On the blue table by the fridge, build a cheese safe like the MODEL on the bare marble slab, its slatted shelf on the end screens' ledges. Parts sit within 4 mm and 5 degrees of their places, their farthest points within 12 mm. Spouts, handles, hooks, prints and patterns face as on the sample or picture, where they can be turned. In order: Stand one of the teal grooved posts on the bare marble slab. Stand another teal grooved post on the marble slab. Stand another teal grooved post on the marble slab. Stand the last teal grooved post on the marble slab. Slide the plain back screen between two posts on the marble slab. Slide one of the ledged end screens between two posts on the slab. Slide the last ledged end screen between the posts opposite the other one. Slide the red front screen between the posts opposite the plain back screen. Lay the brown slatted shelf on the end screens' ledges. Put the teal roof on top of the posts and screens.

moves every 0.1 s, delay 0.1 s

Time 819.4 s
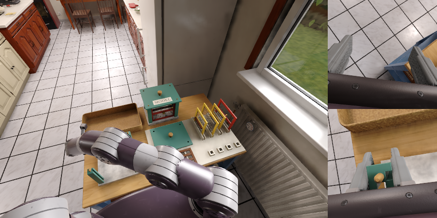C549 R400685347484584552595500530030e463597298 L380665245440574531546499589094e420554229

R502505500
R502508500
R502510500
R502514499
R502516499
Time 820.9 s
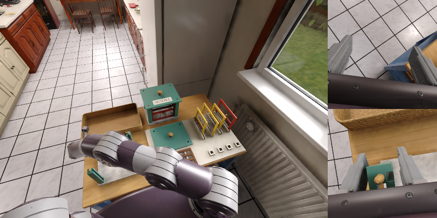C549 R399691347484584552595500530050e462602298 L380665245440574531546499589094e420554229

R503497499
R503492498
R502485497
R502474495
R503466492
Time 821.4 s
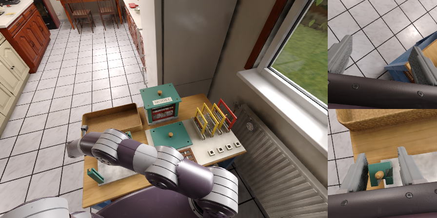C549 R400686346483584552595501530050e462599298 L380665245440574531546499589094e420554229

R504463492
R504465493
R503473495
R502482496
R501491498
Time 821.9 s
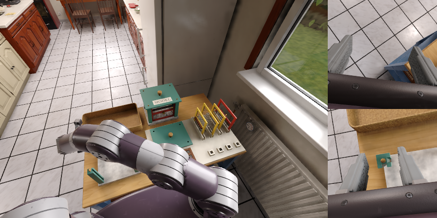C549 R401670343483584552595501530050e466584295 L380665245440574531546499589094e420554229

hold
hold
R502499500
hold
R501497500 L501497500
R501492500e499495500 L501492500e499493500
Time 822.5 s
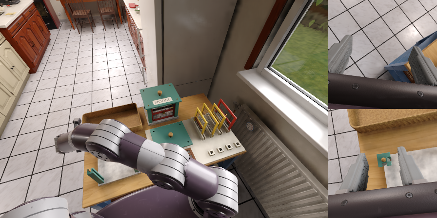C549 R401668342483584552595501530050e466582294 L380665245440574531546499589094e420554229

R501484500e499486500 L501484500e498485499
R502477500e499478500 L501477499e498478499
R502473499e500475500 L501472499e501474500
R501471499e500475499 L502470500e503472502
R501472500e500477499 L502473500e502475501
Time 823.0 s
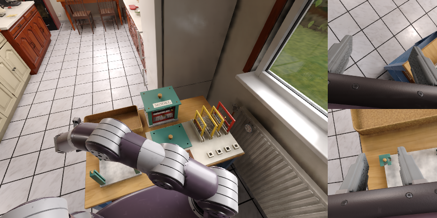C549 R401667342483584552595500530050e467580294 L380664245440574531546499589094e421551230

R502478500e499481500 L501478500e499480500
R501481500e499483500 L501482500e498483499
R501483500e498484500 L501483500e497484498
R501489500e497488500 L501489500e494489497
hold
